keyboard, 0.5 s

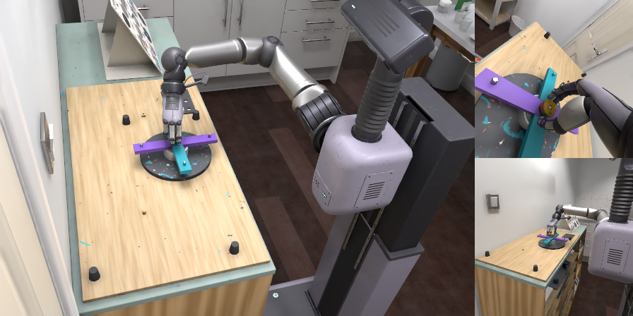R -92 813 963, 1 100 1, 1 1 -100, 35, tips 12 16 104, 20 63 105, 6 63 105, -8 34 55. Base. Camera 898, 6 67 74, 100 -9 0

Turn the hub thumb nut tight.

> a1 s1 q61 x1
